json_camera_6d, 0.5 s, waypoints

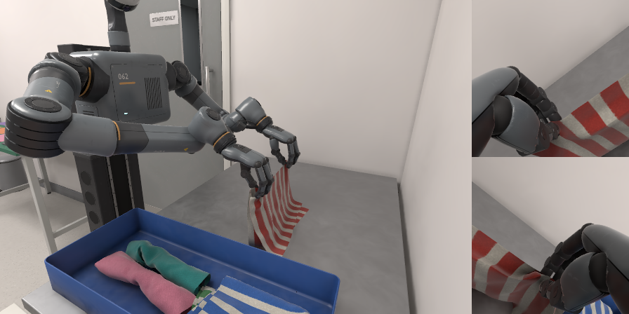R 60 86 680, 20 96 21, 86 -7 -51, 0, tips 18 43 121, 25 60 124, 6 59 124, -13 55 121. L 167 22 859, 20 96 21, -85 6 52, 0, tips 16 -44 121, 24 -56 124, 6 -56 124, -13 -51 121. Base. Camera 1260, 0 -95 -32
{"right": {"position": [0.060, 0.086, 0.680], "rotation": [0.468, -0.287, 0.836, 0.860, -0.071, -0.506], "gripper": 0.000, "thumb": [0.018, 0.043, 0.121], "index": [0.025, 0.060, 0.124], "middle": [0.006, 0.059, 0.124], "ring": [-0.013, 0.055, 0.121]}, "left": {"position": [0.167, 0.022, 0.859], "rotation": [-0.481, 0.280, -0.831, -0.855, 0.062, 0.516], "gripper": 0.000, "thumb": [0.016, -0.044, 0.121], "index": [0.024, -0.056, 0.124], "middle": [0.006, -0.056, 0.124], "ring": [-0.013, -0.051, 0.121]}, "base": [0.000, 0.000, 0.000]}

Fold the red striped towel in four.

{"right": {"position": [0.016, 0.105, 0.710], "rotation": [0.473, -0.292, 0.831, 0.849, -0.101, -0.518], "gripper": 0.000, "thumb": [0.020, 0.060, 0.113], "index": [0.024, 0.047, 0.120], "middle": [0.006, 0.053, 0.122], "ring": [-0.013, 0.055, 0.121]}, "left": {"position": [0.123, 0.041, 0.892], "rotation": [-0.482, 0.282, -0.830, -0.846, 0.098, 0.525], "gripper": 0.000, "thumb": [0.019, -0.061, 0.113], "index": [0.023, -0.044, 0.119], "middle": [0.006, -0.052, 0.121], "ring": [-0.013, -0.052, 0.121]}, "base": [0.001, 0.000, 0.000]}
